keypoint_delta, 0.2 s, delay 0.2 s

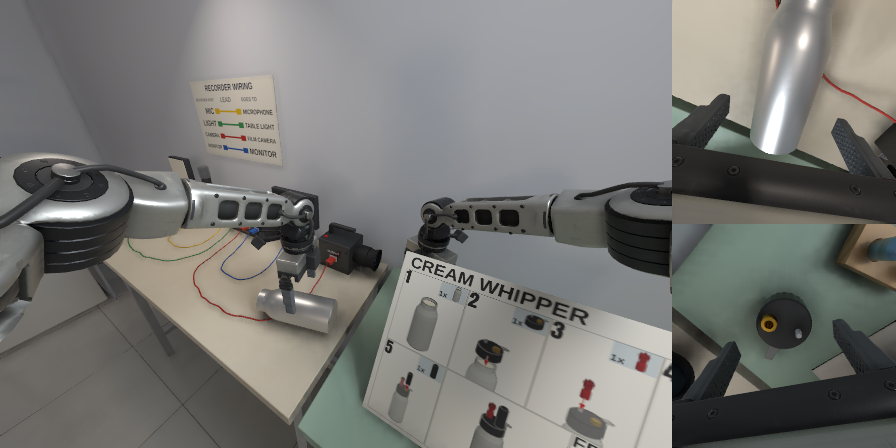R 229 420 450, 0 100 0, 53 0 -85, 100. L -81 389 400, 0 100 0, 28 0 96, 110. Base. Camera 499, 0 47 88, 100 0 0

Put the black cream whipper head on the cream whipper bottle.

R500500500 L500538502500499500499499500 B500500500
